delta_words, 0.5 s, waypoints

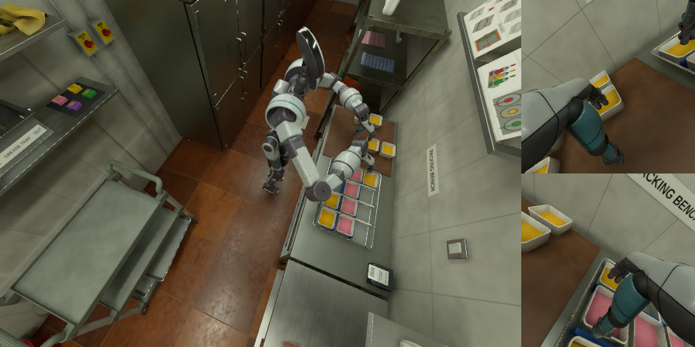R 792 1182 684, 0 100 0, 92 -1 -39, 107, tips 21 -6 153, 30 121 155, 6 121 155. L 871 1181 967, 2 100 1, -93 1 38, 107, tips 21 6 153, 30 -121 154, 6 -122 154. Base. Camera 1288, 3 89 46, 100 -3 0

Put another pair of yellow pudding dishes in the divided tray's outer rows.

R right 120 up 1 away 154 tipaway 0 close 1t500501500i500500500m500500500 L right 63 up 2 away 182 ccw 1 close 1t500499501i500500500m500500500 B500500500
